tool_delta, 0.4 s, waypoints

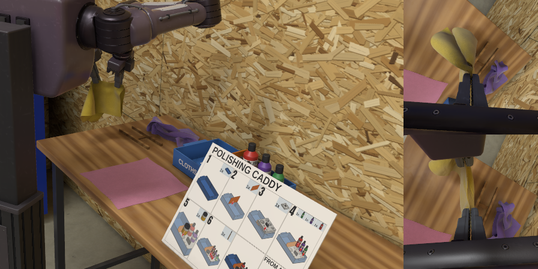R -245 599 1812, -11 94 33, 34 -27 90, 2. L -329 600 1843, 30 94 17, 34 -27 90, 2. Base. Camera 846, 3 39 92, 100 -8 0

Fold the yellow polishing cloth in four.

R500500500500500500498 L500500500500500500521 B500500500
